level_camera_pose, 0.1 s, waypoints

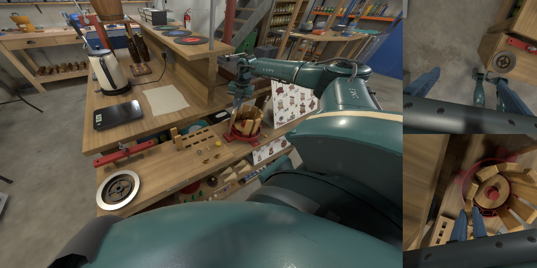R 180 402 574, 0 100 0, 90 0 -43, 11. L -533 148 98, 0 100 0, 82 0 58, 110. Base. Head -35 46. Camera 556, 0 72 69, 100 0 0
R545601394500600500590500457011 L367537275500600500582500558110 B500500500 E500500

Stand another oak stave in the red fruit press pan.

R545602394500600500590500457000 E503500
